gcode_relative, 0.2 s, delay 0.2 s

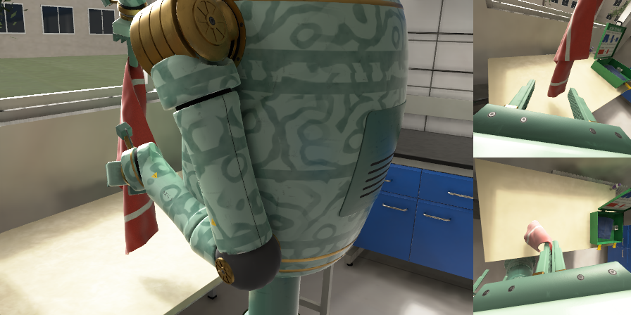R 516 -133 601, 31 -31 -90, 20 -90 38, 3. L 368 34 362, 78 -50 -37, -53 -85 1, 65. Base. Camera -388 700 684, 55 -79 -27, -82 -58 3

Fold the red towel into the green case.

T1 G91 G1 X0.0 Y0.0 Z0.0 A0.0 B0.0 C0.0 S0.1
